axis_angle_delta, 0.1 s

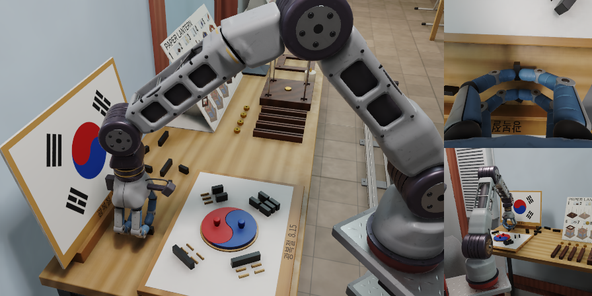R 846 -281 20, -1 0 -100, 65 76 0, 4, tips 18 -11 131, 18 9 131, -18 7 129, -18 -6 130. Base. Camera 1004 362 666, -41 -72 -57, -87 49 0

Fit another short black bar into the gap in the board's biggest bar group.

position: -1.8 0.3 2.6; rotation: 0.00 0.00 -1.00 2.5; gripper: 0.0; thumb: 0.0 0.4 -0.2; index: 0.0 -0.7 -0.3; middle: 0.0 -0.3 -0.1; ring: 0.0 0.3 -0.1
base: 0.0 0.0 0.0
